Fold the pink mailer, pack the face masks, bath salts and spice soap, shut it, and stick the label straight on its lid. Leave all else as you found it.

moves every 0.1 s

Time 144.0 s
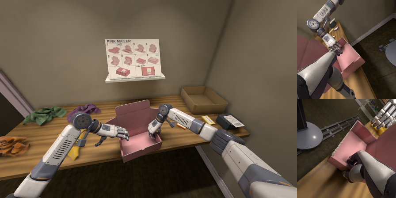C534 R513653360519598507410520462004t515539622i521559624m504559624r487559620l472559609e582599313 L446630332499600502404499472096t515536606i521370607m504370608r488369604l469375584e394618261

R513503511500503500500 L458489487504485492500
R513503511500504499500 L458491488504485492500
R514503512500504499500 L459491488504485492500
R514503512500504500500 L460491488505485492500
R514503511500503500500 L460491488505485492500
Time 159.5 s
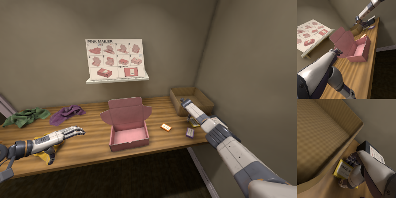C534 R593658404500600500598500522057t515509625i521581626m503581625r487581622l473580609e578596316 L402618318522594527439534428096t515536606i521371607m504370608r488369604l469375584e383620219

Rt500515499i499494499m500497499
Rt500513499m501496499
Rt500513499i500492500m500494500r500498500l500498500
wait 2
R500478500m500496499r500497500e512493499
R497457499500499500500e521489498
R486451494500494500500e526493493
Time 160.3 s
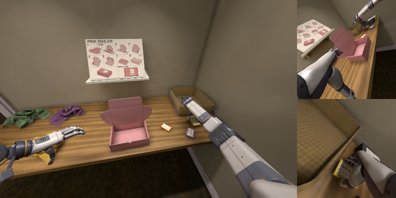C534 R593650404500600500597500522054t516511624i521580626m504580626r487580622l472577609e582593315 L402618318522594526439534428096t515536606i521371607m504370608r488369604l469375584e383620219

R472460487500489500500e524500489
R460475482500484500500e521507487
R452487479499481500500e515510487
R449495477499479500500e511511488
R449496478500479500500e507508491
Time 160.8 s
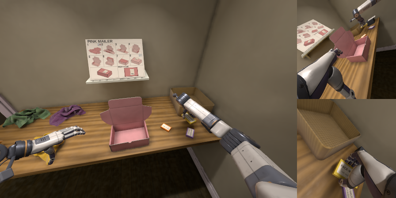C534 R573637395501600501588499548054t516511624i521580626m504580625r487580622l472577609e591596309 L402618318522594527439534428096t515536606i521371607m504370608r488369604l469375584e383620219

R449496477499479501500e504508493
R448495477499480501500e501507496
R448495477499480501500e498506498 L500500500
R449496478500480500500e496505499
R449495478500479500500e493504501
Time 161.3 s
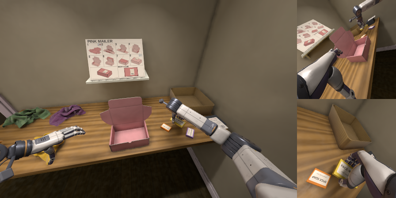C534 R547635383500600501565499576054t516511624i521580626m504580625r487580622l472577609e592600307 L403618318522594526439534428096t515536606i521371607m504370608r488369604l469375584e383620219

R449495477499479500500e491504502
R450495479499478500500e490503504
R449497481500477500500e488504504
R451498484500475501500e488502505
R453499485499475501500
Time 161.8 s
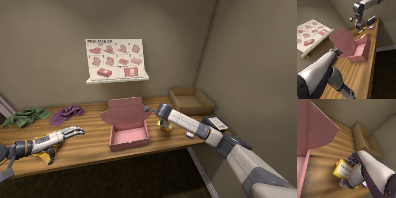C534 R519633372500600500525500597054t516511625i521580626m504580625r487580622l472577609e585602310 L403618318522594526439534428096t515536606i521371607m504370608r488369604l469375584e383620219

R451499487499476500500
R449499488500480500500
R446499489500485500500
R445500489500489501500e464501511
R445500490500492500500e460499510
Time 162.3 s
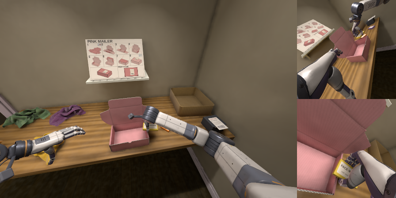C534 R494633366500600500497500600054t516511625i521580626m504580625r487580622l472577609e572603313 L403618318522594526439534428096t515536606i521371607m504370608r488369604l469375584e383620219

R445500491500494500500e457499509
R445499491500494500500e456499506
R446499491500494501500e457498504
R445499490500493501500e456496502
R447503490500494500500e456496500
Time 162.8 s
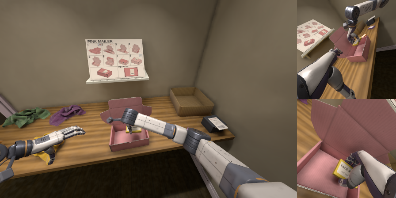C534 R466633361500600500485500599054t516511625i521580626m504580625r487580622l472577609e550602316 L403618318521594526439534428096t515536606i521371607m504370608r488369604l469375584e383620219

R452513491501495500500e461499496
R460526493501496500500
R478540496500497500500
R492548498
R501540500
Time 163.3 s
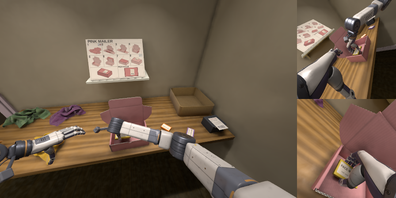C534 R450648358501600500479501598054t516511625i521580626m504580625r487580622l473577609e536605312 L403618318522594527439534428096t515536606i521371607m504370608r488369604l469375584e383620219

R501523500
R500514500
R500512500
R501508500
hold
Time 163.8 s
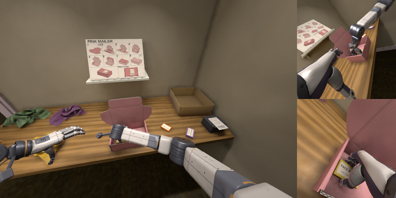C534 R450657358500600500479500598054t516511625i521580626m504580625r487580622l473577609e536608310 L403618318522594527439534428096t515536606i521371607m504370608r488369604l469375584e383620219

hold
R501501500500500500500t500507500i500496500m500498500r500499500
Rt499500500i500499500m500499500r500499500
Rt500498500i500502500m500502500r500502500l500502500
Rt500496500i500504500m500504500r500505500l500505500
Rt500491500i500512500m500512500r500509500l500513500
Rt500491500r500511500l500515498
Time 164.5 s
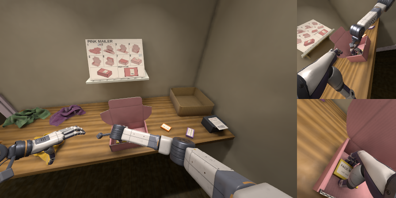C534 R450657358500600500479500598065t516506625i521586626m504585625r487585622l472584609e536609310 L403618318522594527439534428096t515536606i521371607m504370608r488369604l469375584e383620219

Rt499495500m500509500
hold
Rt500501500m500501500
Rt500501500i500499500m501500500
R500488500m501499500
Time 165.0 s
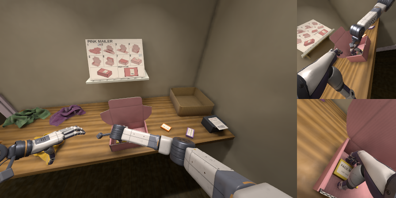C534 R450657358500600500479500598077t515501625i521592626m504594625r487593622l473591609e536609310 L403618318522594527439534428096t515536606i521371607m504370608r488369604l469375584e383620219

R499466500m500499500e502486510
R503449501
R511446502
R525457504500498500500
R540476507500497500500
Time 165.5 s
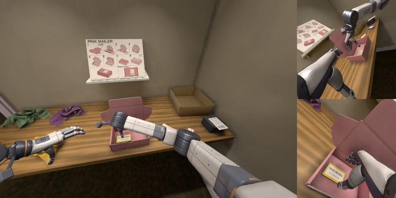C534 R457635359500600501477499597076t515501625i521592626m504593625r487593622l473591609e541602316 L403618318522594527439534428096t515536606i521371607m504370608r488369604l469375584e384620219

R552490510499497500500e550498505
R556498510499497500500e554499501
R557499510500496500500e555499497
R555501509500496500500e553500493
R555500510500496500500e552497491
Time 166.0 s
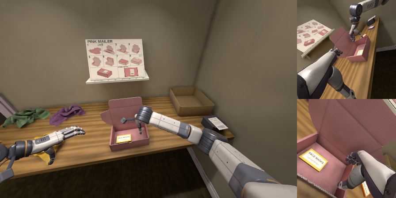C534 R485633364500600501471499596076t515501625i521592626m504593625r487593622l473591609e568601315 L403618318522594527439534428096t515536606i521371607m504370608r488369604l469375583e383620219

R555500510499496500500e550495489
R557500510499495500500e550492486
R557501508500493500500
R556501506500490500500
R556502504500487500500
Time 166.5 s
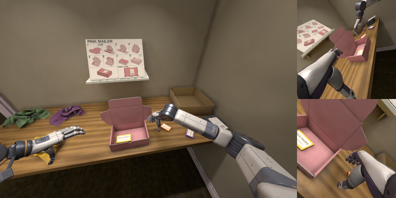C534 R514633369500600500459500591076t515501625i521592626m504593625r487593622l473591609e594597307 L402618318522594527439534428096t515536606i521371607m504370608r488369604l469375583e383620219

R557503503500484499500
R556503503500483500500
R557503502499483500500
R557502502499483500500
R557502502500482500500
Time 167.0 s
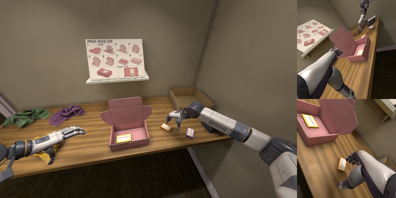C534 R543635370500600500433500575076t515501625i521592626m504593625r487593622l473591609e615588294 L402618318522594527439534428096t515536606i521371607m504370608r488369604l469375583e383620219

R556503502500482500500
R556503503500483500500
R556503502500483500500
R552508502500483500500
R544519502500485500500e502500497
